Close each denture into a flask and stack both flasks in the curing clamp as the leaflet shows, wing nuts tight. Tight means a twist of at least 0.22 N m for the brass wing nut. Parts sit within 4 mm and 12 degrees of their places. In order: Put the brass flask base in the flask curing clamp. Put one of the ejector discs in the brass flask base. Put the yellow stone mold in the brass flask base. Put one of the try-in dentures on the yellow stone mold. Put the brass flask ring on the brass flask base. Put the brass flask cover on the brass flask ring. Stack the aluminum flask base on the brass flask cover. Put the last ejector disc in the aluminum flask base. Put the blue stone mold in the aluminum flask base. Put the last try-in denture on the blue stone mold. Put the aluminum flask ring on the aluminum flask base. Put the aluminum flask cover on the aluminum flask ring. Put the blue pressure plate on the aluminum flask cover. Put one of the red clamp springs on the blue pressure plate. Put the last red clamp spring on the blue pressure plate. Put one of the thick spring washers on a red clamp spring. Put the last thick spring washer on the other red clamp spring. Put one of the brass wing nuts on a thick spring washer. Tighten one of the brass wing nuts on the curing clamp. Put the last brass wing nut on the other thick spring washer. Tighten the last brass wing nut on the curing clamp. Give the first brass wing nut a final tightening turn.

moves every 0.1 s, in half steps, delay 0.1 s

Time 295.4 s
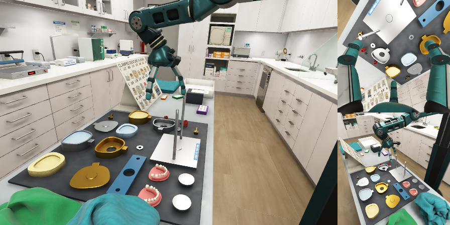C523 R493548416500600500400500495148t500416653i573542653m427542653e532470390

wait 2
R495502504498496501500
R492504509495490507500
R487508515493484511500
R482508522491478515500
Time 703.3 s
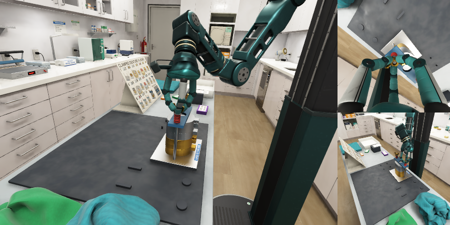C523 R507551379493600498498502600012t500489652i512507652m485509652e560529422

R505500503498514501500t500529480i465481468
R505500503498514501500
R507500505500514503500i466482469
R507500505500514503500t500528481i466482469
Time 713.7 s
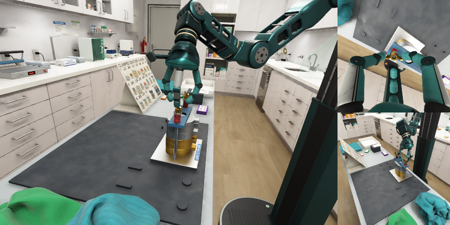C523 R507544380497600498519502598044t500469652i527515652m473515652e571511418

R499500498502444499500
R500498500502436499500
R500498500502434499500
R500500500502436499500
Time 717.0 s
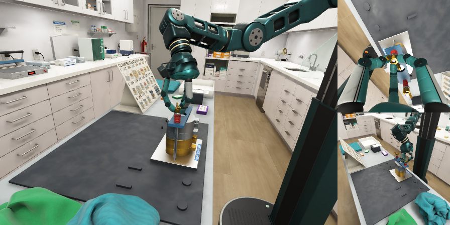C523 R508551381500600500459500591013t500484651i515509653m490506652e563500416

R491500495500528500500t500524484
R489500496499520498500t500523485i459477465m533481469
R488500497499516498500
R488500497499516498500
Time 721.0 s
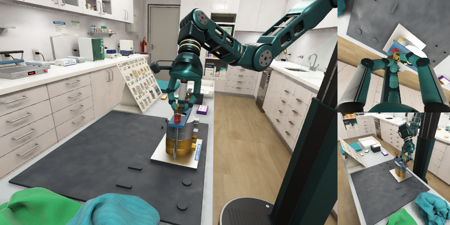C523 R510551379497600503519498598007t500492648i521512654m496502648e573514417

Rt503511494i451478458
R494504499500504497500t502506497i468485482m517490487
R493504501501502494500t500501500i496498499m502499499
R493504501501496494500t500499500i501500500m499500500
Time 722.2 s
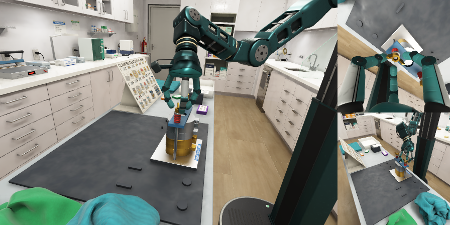C523 R509549380499600502500498600042t500470651i529517653m479512651e570510417

R500482500t500504500
R500488500t500509500m498501500
hold
hold
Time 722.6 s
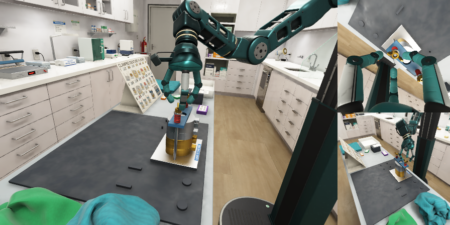C523 R509545380499600502499498600048t500465653i528516652m474515652e569508417

hold
R503486500501502502500
R508474501500502503500
R517468499
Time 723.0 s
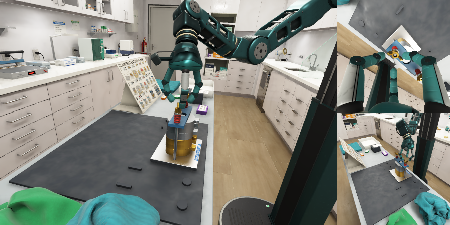C523 R509544380499600503500497600046t500468653i527516652m473516652e569508416

R530474497
R549484492500500497500
R570494486499500496500
R589502481499500496500
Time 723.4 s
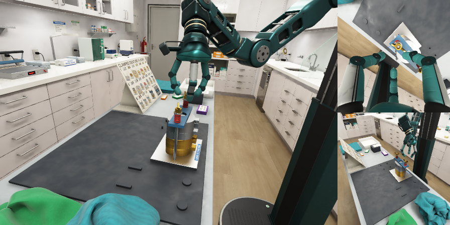C523 R516538379498600502500498600046t500468653i527516652m473516652e571511416

R601506479498500497500
R596506480
R582506484499498498500
R557504488
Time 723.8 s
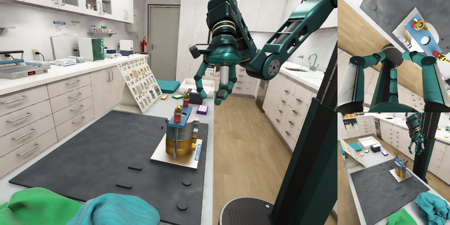C523 R535539375499600500500500600046t500468653i527516652m473516652e582522415

R532504492
R515502496500500497500
hold
hold
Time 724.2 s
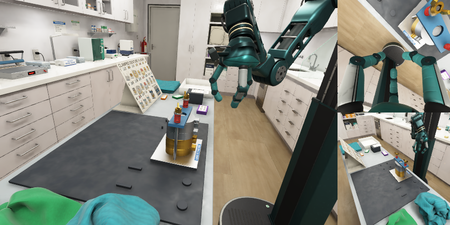C523 R544540373500600500499500600046t500468653i527516652m473516652e587525414

hold
hold
hold
hold
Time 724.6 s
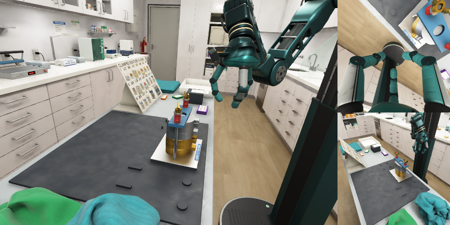C523 R544540373500600500499500600046t500468653i527516652m473516652e587525414

hold
hold
hold
hold
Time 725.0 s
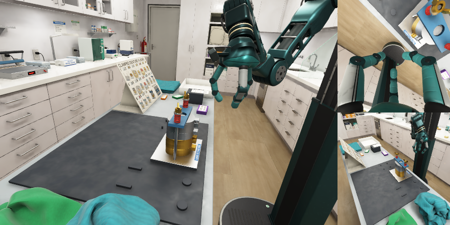C523 R544540373500600500499500600046t500468653i527516652m473516652e587525414

done
